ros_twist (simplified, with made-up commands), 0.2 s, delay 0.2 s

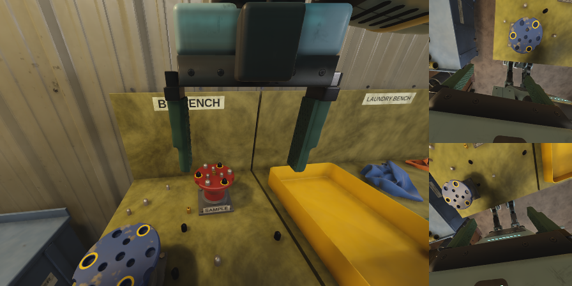R 365 -33 393, 0 0 -100, 0 -100 0, 110. L 316 293 384, 0 0 -100, 0 -100 0, 110. Base. Head 0 24. Camera 230 -3 472, 91 0 -41, 0 -100 0

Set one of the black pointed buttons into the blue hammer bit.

right_twist: {linear: {x: 0.000, y: 0.000, z: 0.000}, angular: {x: 0.00, y: 0.00, z: 0.00}}
right_gripper: {position: 0.110}
left_twist: {linear: {x: 0.000, y: 0.000, z: 0.000}, angular: {x: 0.00, y: 0.00, z: 0.00}}
left_gripper: {position: 0.110}
cmd_vel: {linear: {x: -0.058, y: 0.132}, angular: {z: 0.16}}
head: {pan: 0.00, tilt: 0.00}
